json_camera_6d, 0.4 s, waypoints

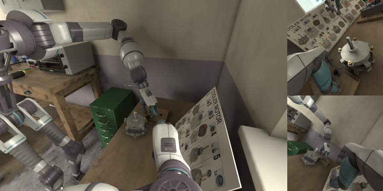R 62 163 438, 11 42 90, 7 -91 41, 19, tips 24 31 133, 25 86 135, 8 54 93. L 32 119 778, 4 86 51, -62 -38 69, 22, tips 24 -29 133, 25 -87 135, 8 -54 93. Base. Camera 535, -4 -86 -51
{"right": {"position": [0.062, 0.163, 0.438], "rotation": [-0.992, -0.022, 0.126, 0.072, -0.907, 0.415], "gripper": 0.019, "thumb": [0.024, 0.031, 0.133], "index": [0.025, 0.086, 0.135], "middle": [0.008, 0.054, 0.093]}, "left": {"position": [0.032, 0.119, 0.778], "rotation": [-0.787, 0.340, -0.514, -0.616, -0.385, 0.688], "gripper": 0.022, "thumb": [0.024, -0.029, 0.133], "index": [0.025, -0.087, 0.135], "middle": [0.008, -0.054, 0.093]}, "base": [0.000, 0.000, 0.000]}

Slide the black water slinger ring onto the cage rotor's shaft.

{"right": {"position": [0.062, 0.163, 0.438], "rotation": [-0.992, -0.022, 0.126, 0.073, -0.907, 0.415], "gripper": 0.019, "thumb": [0.024, 0.030, 0.133], "index": [0.025, 0.086, 0.135], "middle": [0.008, 0.055, 0.093]}, "left": {"position": [0.033, 0.131, 0.785], "rotation": [-0.787, 0.340, -0.515, -0.616, -0.384, 0.687], "gripper": 0.022, "thumb": [0.024, -0.028, 0.133], "index": [0.025, -0.087, 0.135], "middle": [0.008, -0.055, 0.092]}, "base": [0.000, 0.000, 0.000]}
